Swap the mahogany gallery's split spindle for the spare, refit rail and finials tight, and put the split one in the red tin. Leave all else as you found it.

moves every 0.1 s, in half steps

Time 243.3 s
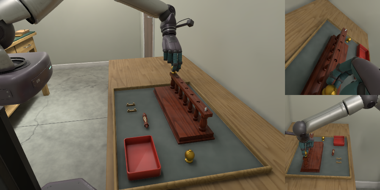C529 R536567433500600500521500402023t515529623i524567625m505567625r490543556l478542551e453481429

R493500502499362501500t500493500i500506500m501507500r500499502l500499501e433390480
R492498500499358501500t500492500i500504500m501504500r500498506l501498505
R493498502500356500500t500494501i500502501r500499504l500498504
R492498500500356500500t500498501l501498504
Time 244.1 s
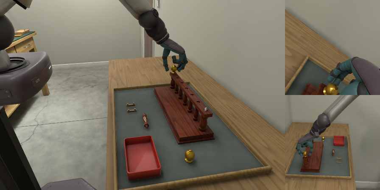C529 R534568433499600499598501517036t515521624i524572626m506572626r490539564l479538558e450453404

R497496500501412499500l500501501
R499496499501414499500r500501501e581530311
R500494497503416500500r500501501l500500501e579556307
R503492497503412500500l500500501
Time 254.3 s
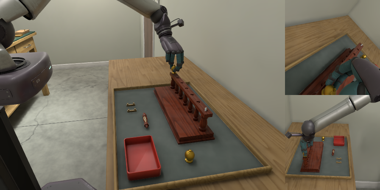C529 R536567432500600500536500407018t515530624i524562625m505562625r490543556l478542551e448475430

R494498497499604501500
R493496499499558501500
hold
hold
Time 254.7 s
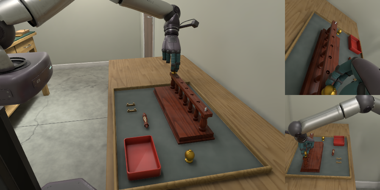C529 R536567432500600500492500400018t515530624i524562626m505562625r490543556l478542551e457486429

hold
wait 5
Rt502514496i499491497m500495498
R497496497500494500500t500502500i500498500m500499500
R499496499500456500500t500498500i500502500m500502500
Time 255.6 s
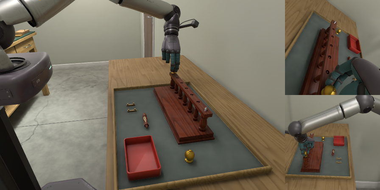C529 R535567432500600500492500400019t515529624i524563626m505563625r490543556l478542551e457486429

R499496499500412500500t500497500i499504500m500504500
R497496500500378500500t500493500i500509500m500508500r500499501l500499501
R496496499500364500500t500493500i500509500m500509500r500499504l500499504e430390480
R496498499500358500500t500496500i500505499m501505500l500499503
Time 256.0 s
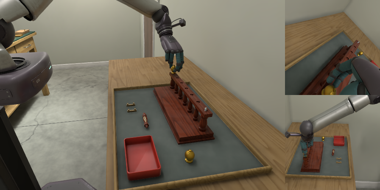C529 R536567432500600500549500413034t515523624i524571626m505571625r490542558l478541553e446472430

R496498499500358500500r500499507l501498503
R494498500500358500500l501498503
R493500499500360500500r500499504l501499503
R493500499501376499500r500500502
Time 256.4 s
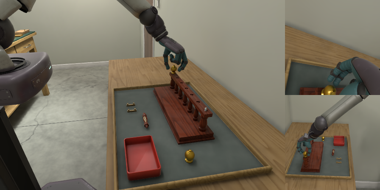C529 R535567432499600499597501478036t515521624i524572625m506573625r490540565l479539557e444457417

R494498497503394500500l500500502
R496496499503408500500r500500501e574482338
R499494499503412500500e579502321
R500494497503414500500
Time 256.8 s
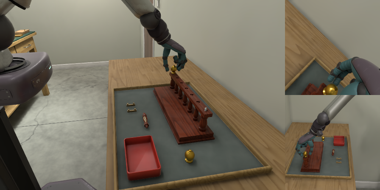C529 R534568433498600498593502536036t515521624i524572625m506573625r490540566l479538559e455452391

R501494496504416498500e578552309
R501492496504414498500
R501492499504406498500
R503492497503396500500
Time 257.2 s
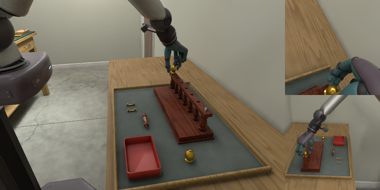C529 R534568433499600498563502577036t515521624i524572625m506573625r490540566l478538559e467463361

R504490493504382501500
R505492491504372501500
R503494491504364501500
R501498493503360503500t500503500i500498500m500497500
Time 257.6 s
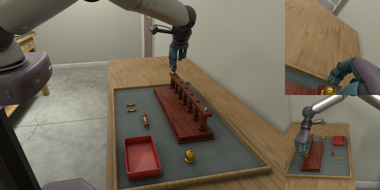C529 R535566432501600498496502600036t515521624i524572625m506573625r490540566l478538559e478490347

R498500496502358504500t500504499i500499500m500498499
R497500497502362504500t500501500m500498500
R496500499500396503500t500505499i500498500m500498499
R494498497500440503500t499499501i500499501m500499501
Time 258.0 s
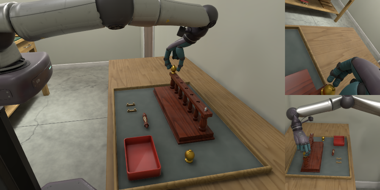C529 R535567432501600500427500568031t515525624i524571625m506570625r490540566l478538559e485504368

R496498496499476501500t499508501i500490501m500490501
R497498494499492501500t500504500i500498500m500498500r500500499l500501500
Rt500502500i500496500m500498500r500499500
R497500497500504500500t501505499i500496499m500496499
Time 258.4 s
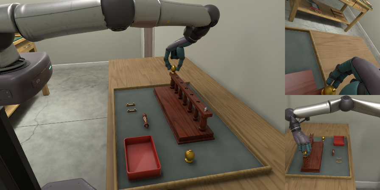C529 R535567432500600500420500560023t515528624i524566626m506566625r490540566l478539559e485505373

R496498499500538500500t501514496i499490498m500491498r500500498l501500498
R497498497499584499500t502519494i499490497m499490496r500500497
R497498497500620500500r500500497l501501497
R496498499501636499500t502521493i498490497m499490496r500500497e461424361
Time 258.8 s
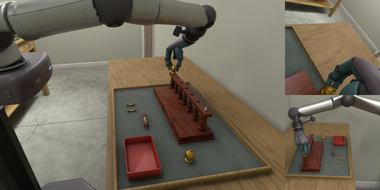C529 R535567432500600498447501585018t515530624i524562625m506563625r490540563l479540557e483500359

R496496499503640500500t503522492i498489496m500489495r500500497l500500498
R497498500501640499500t503525491i498488496m500488495r500500497l500500498
R496498502501636499500r500500497l500500498
R496500502501628499500r500501497l500501498
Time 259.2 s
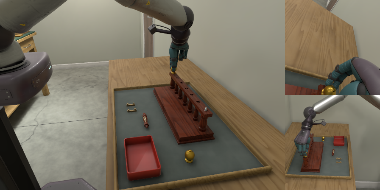C529 R535567432499600498526502597018t514530624i524562625m506563625r490540560l479540554e474481347

R496500502501616499500t504525491l500501498
R497500500500604497500
R499500499500594497500t506525491r500501499l500501498e424398690
R499500499500588497500e420430697
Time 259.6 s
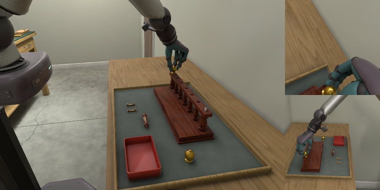C529 R535567432499600499579501562017t513531624i524561625m506564625r490541557l478541552e463457372

R499498499500586497500e418460693
R499498499499586499500m499487495r499501499
R499498499499588499500e423508670
R499498499499602499500
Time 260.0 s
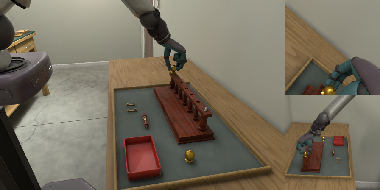C529 R535567432499600500599501516017t514531624i525562625m506564625r490542556l478542551e450452402

R500498497497618497500
R501496499497632497500
R501496499496640499500e485584605
R500498497497642500500
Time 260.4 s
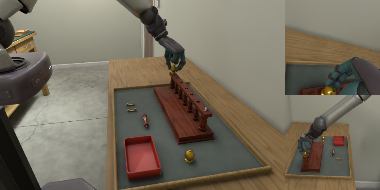C529 R535567432499600501584501446017t516530624i525562625m505563625r490542556l478542551e442462425

R500498497497642500500
R497498500497640500500
R496498499497638500500
R494498500499604501500
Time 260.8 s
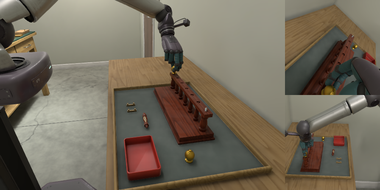C529 R536567432500600500517500401017t515530624i525562625m505563625r490542556l478542551e451480431

R494498500499558501500
hold
Rt503523491m500489495r500501499
Rt502519494i497491497m501492497
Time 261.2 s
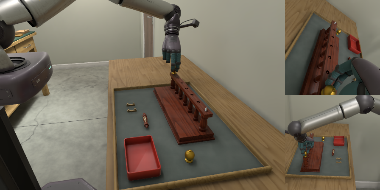C529 R536567432500600499491499400017t516530624i525562625m505563625r490542556l478542551e457487429

Rt502521493i497489496m500490496
Rt501513497i498493498m500494498
R497498497500502500500t500502499i500498499m499498499
R497498497500486500500t500498500i501501500m500501500
R499498499500446500500t500497500i501503500m500503500
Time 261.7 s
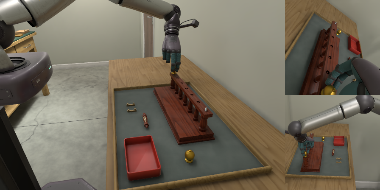C529 R536567432500600499495499400021t516528624i525564625m506564625r490543556l478542551e457487430

R497498500501406499500t500493500i500508500m500508500r500499502l500499501
R497496500501380499500t499492500i499508500m500509500
R496496499500372500500t499495500m500506500r500498506l500499504
R496498499500370500500m501502500r500499504l501497505e454404461
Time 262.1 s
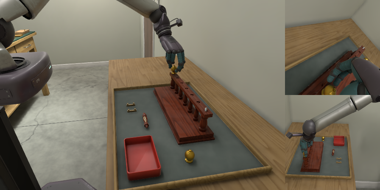C529 R536567432500600500559500419037t515521624i524572625m506573626r490541560l478540554e445472431

R496498499500370500500m501499500l501499506
R496498499500368500500r500500502
R496498499500372500500r500500502l500500503
R496498499501380499500r500500502
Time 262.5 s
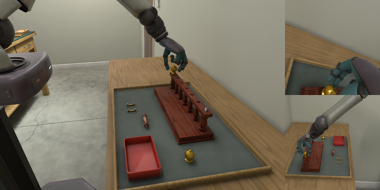C529 R535567432499600499598501482037t515521624i524572625m507572625r490541563l478539559e443458419

R496498499503388500500r500500502
R497496497503398500500r500500502e578476328
R498494496501406499500r500500502
R501494496503412497500e580524309
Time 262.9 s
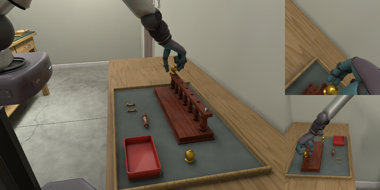C529 R534568432499600498591502540037t515521624i524572625m507572625r490540565l478539559e455453393

R500494497504410498500e582554299
R503492497503406500500
R504490496504400501500
R506490494506390500500
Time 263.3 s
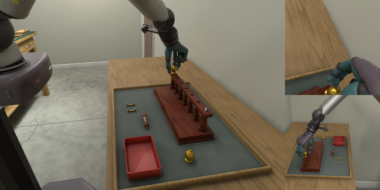C529 R534568433499600497556503583037t515521624i524572625m507572625r490540566l478539559e468464361

R505490491506380500500t500501500i500499500m500499500
R504492490506374500500t501509498i499495499m499495498r500500499l501500499
R503494491504380501500t500501500i500499500m500499500r500500501l501500500
R501498493503416503500t501511498i499495499m500495499r500500499l500500499
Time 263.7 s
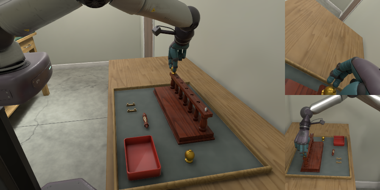C529 R535567432500600499489501599030t515525624i523570625m506569625r490540566l479539559e478490347

R498498496501454501500t500502501i500496501m500496501r500500501l500500501
Rt500499500i501500500m500499500
R497498497t500508498i500497499m500497499r500500499l500500499
Rt502523493i499488497m499489496r500500497l501500497
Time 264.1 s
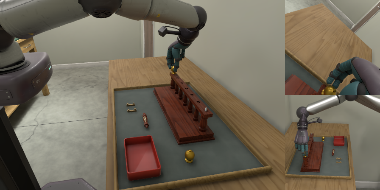C529 R535567432500600500476500597021t516529623i523565624m506565624r490540565l478539559e480495349

R499500499500510500500t503530488i498484495m499485494
R499500501500548500500t503528489i498488496r500500497l501501497
R499500501500588500500t502528489i498488496m500486495r500500497
R499500501500618500500l500500498
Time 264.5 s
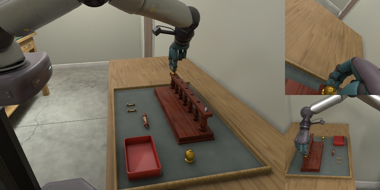C529 R535567432500600499507501600017t516531623i523562624m506564624r490540561l479540555e478489347

R497502503500624500500t501525491i499490497m500489496r500500497l500500498
R496504502501618499500t501521493i499492498m500490496l500500498
R497504500501608499500t502524491i499491497m500489495r500501497l500501498
R497504500501598499500t503529488i498489496m499486494l500501498
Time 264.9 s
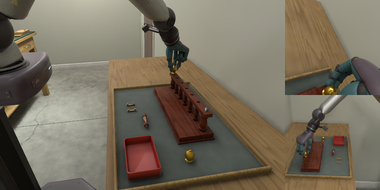C529 R535567432499600500569501573017t515531623i524562624m506564624r490541558l479540553e468465359

R499504499500592500500m499486494r500501498e425414694
R499504499499588499500l500501499e422446697
R499504499499588499500r499501499
R499504499499590499500e419498686
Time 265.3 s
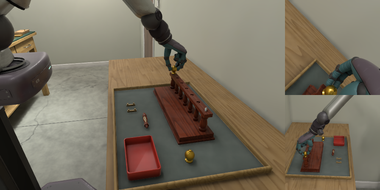C529 R535567432499600501596501529017t515531623i523562624m505564624r490542557l478541551e455452391

R500502497499596499500
R500502497497606500500t504527489r500501499e436540651
R500502497496618499500
R500504497496626499500
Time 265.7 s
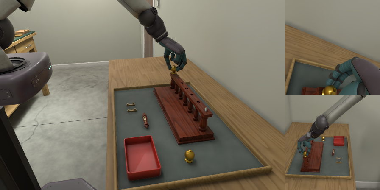C529 R535567432499600501594501467017t516531623i523562624m505564624r490543556l478541551e444457417

R500504497496630499500e499582588
R498504496497630500500
R497504497499630501500
R497504497499630501500
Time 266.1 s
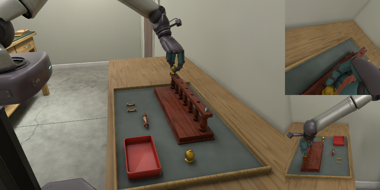C529 R536567432501600501545500411017t516531623i523562624m505564624r490543556l478541551e446470429

R496504496499630501500
R494504497497600503500
R491504497499558504500
R491504497
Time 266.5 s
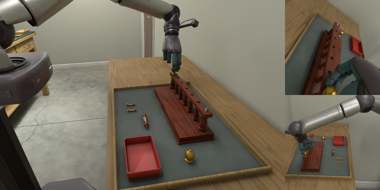C529 R536567432501600500494500400017t513531623i523561624m506565624r490543556l478541551e456486429

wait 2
Rt505525491i498490497m500486495
R493502499t502512497i499496499m500494498
Rt500499500i500501500m499500500
Rt500498500i500503500m499502500
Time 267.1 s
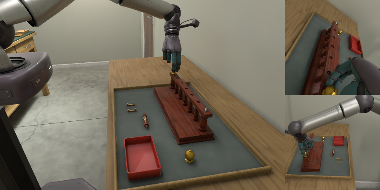C529 R536567432501600500492500400020t513529624i523563624m506566625r490543556l478541551e457486429

Rt500496500i500504500m500504500
Rt501492500i500508500m500507500r500498502l500499502
Ri500509500m501505500r500498506l500499503
Rt502496501i500505501r500500505l501497504
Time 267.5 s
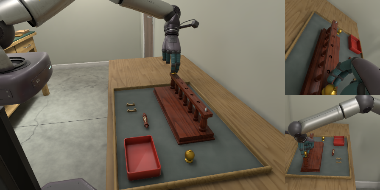C529 R536568432500600500492500400035t514522624i523572625m506572625r490541560l478540554e457487429

Rr500500503l501499505
Rr500500502
R498500496r500500502l500501503
R498502496r500500502l500500502
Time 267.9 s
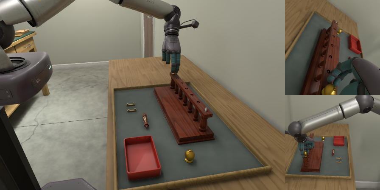C529 R536568432500600500492500400036t515522624i523572625m507573625r490541563l478540558e457487429

Rr500500502
R497500497r500500502
hold
Rr500499501
Rr500499501
R497484497
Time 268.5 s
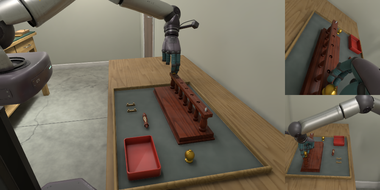C529 R536568432500600500492500400036t515522625i523572625m507573625r490540566l478539559e457487429

R497460497
R497448483500494492500t500498500i500502500m500502500
R495452456501482479500
R491466431503472467500t500498500
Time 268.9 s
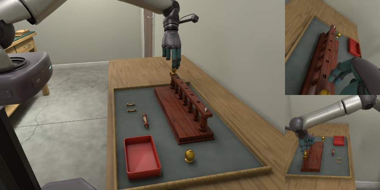C529 R536562430504600500496500400039t515520624i523574626m507574625r490540566l478539559e453480429

R488476411503464459500
R488488391499454452500
R487496377493444446500e407432508
R486502379488440449500e417468526
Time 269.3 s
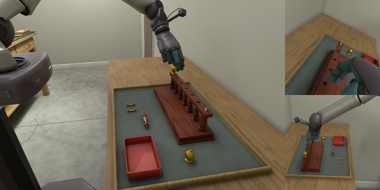C529 R535559413530595504521497402040t515520624i523574626m507574625r490540566l478539559e438463429

R485504391482442458500e429514551
R486506404477446467500
R488506408472448471500
R489504410468446475500e452696623
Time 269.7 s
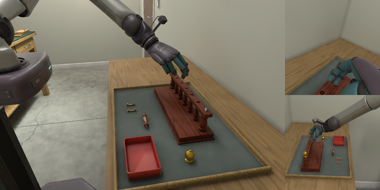C529 R534560395548587506549478416040t515520624i523574626m507574625r490540566l478539559e427471441

R489498410461442480500e475732601
R495494410454436481500e511732561
R498494398445426489500
R499498385435416496500
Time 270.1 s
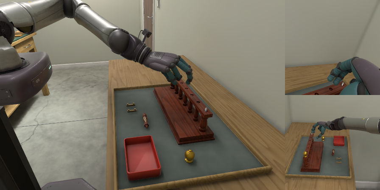C529 R533560380555583503572455447040t515520624i523574626m507574625r490540566l478539559e427508453

R498510371435410513500
R498524360440408528500
R499540350454414548500e701574321
R501554343470422563500e685548295
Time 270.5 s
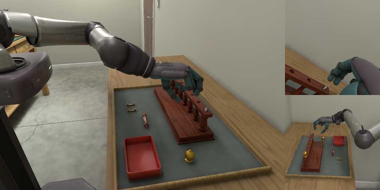C529 R533563357543590497590457508040t515520624i523574626m507574625r490540566l478539559e456533434

R499566350485438571500e648528296
R498574368495452569500e607518312
R496572408501470551500e561518367
R497566448502484530500
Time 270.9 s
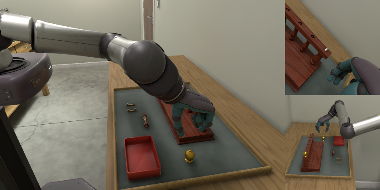C529 R532575335505600499592495539040t515520624i523574626m507574625r490540566l478539559e477537403

R498546479
hold
hold
hold
